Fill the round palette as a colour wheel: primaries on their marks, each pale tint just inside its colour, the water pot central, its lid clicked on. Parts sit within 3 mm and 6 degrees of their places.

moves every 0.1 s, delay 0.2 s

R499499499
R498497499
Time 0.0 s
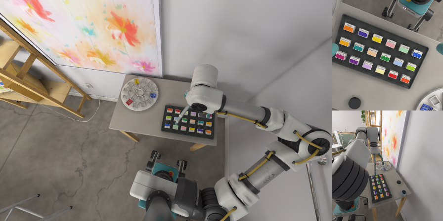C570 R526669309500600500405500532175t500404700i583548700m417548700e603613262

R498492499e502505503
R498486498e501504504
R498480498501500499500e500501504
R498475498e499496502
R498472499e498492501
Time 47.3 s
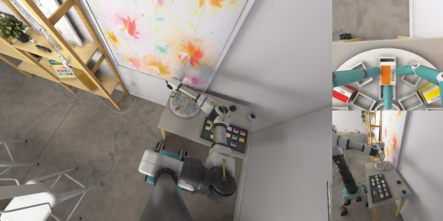C570 R516772384500600500581500558025t500481699i518510699m485510699e573692311

Rt501508498i487492495m508495497
Rt501506499i489493496m506496498
R500499498
Rm507497498
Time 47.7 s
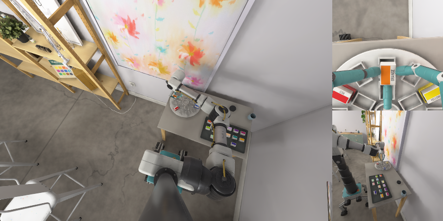C570 R516772384500600501581500558026t500481699i517510699m484509699e573692311

hold
hold
hold
R497503500499498499500
R496506500499497499500
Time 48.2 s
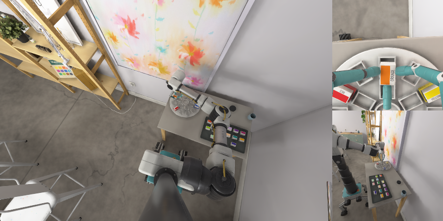C570 R516772384500600501581500558026t500480699i517510699m483509699e573692311

R497507500
R498506499
R499506499
R499506499
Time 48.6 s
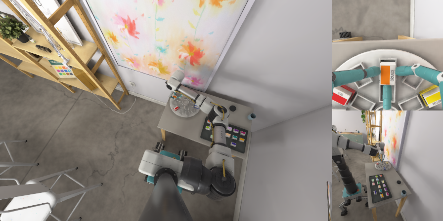C570 R516774384500600500580500560026t500480699i517510699m484509699e571693311

R498506500i490492496m507498498
R498505499
hold
hold
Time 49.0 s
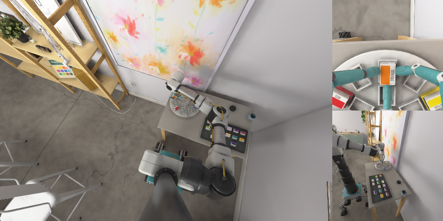C570 R516777384500600500580500560026t500480699i517510699m484509699e571694311

hold
Rt500506498i492494497m505498499
Rt500502499i497498499m502499499
Rt500499500i501500500m499500500
Rt500498500i501500500m499501500
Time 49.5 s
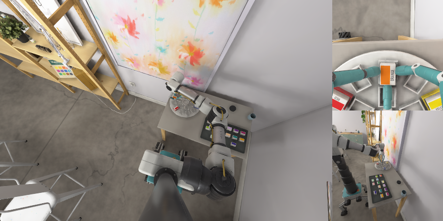C570 R516777384500600500580500560026t500480699i518510699m484509699e571695311

Rt500498500i501501500m498501500
R499499500t500498500i502501500m498501500
R499498500
R499491500t500499500i501500500m498501500
R500484498500499500500t500499500
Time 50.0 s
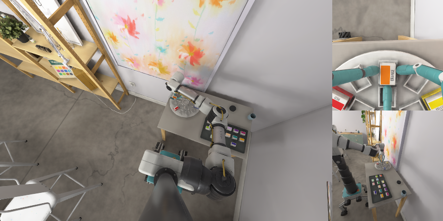C570 R516777384500600500580500560033t500477699i520512699m481511699e571695311

R507484492500497500500m499501500
R516489485500493500500e526495493
R529495474500489500500e542497485
R539497466500486500500t500499500
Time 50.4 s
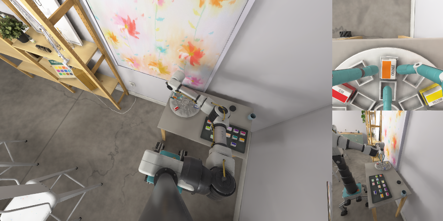C570 R517773382500600500578500562035t500476699i521512699m479512699e573693310

R546498459500485500500
R548498457500485500500
R548499457499485500500
R547499458499485500500e549493464
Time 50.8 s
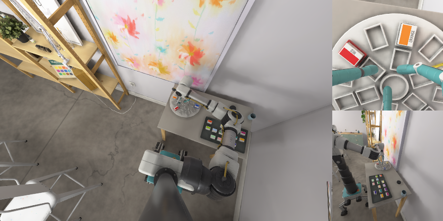C570 R532772370500600501566499575035t500475699i521512699m479512699e590693303

R546499458499485500500
R546499458499484500500
R547499457499484500500
R547499457499485500500
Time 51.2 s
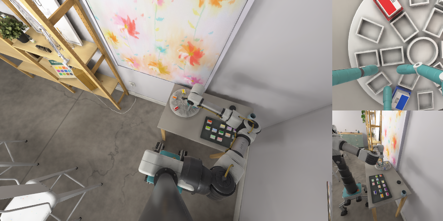C570 R549772355500600501551499586035t500475699i521512699m479512699e609691289

R547499458499485499500e537485452
R547499458499485499500
R547499458499484500500
R547499458499484500500
